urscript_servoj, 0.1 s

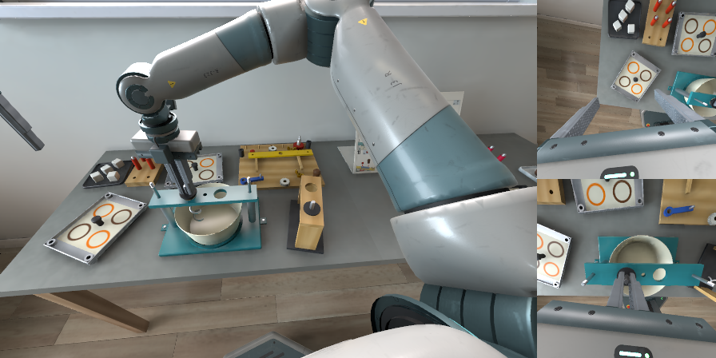R joints 116 9 -110 98 -66 72 -75, 550 38 180, 0 0 -100, -42 -91 0, 11. L joints 118 44 -105 72 -72 101 -152, 679 388 311, 0 0 -100, 0 -100 0, 128. Torso joints 638. Base. Head -22 44. Camera 132 -29 567, 66 -27 -70, -37 -93 0
servoj([2.0216, 0.1636, -1.9233, 1.7118, -1.1561, 1.2603, -1.3015]) # right
rq_move(233) # right
servoj([2.0588, 0.7607, -1.8301, 1.2621, -1.2650, 1.7547, -2.6562]) # left
rq_move(0) # left
set_torso([0.638])
set_base([0.000, 0.000, 0.0000])
set_head([-0.3838, 0.7667])

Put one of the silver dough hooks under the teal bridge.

servoj([2.0143, 0.1637, -1.9284, 1.7179, -1.1652, 1.2522, -1.2957]) # right
rq_move(255) # right
set_base([0.000, 0.000, 0.0005])
set_head([-0.3813, 0.7669])
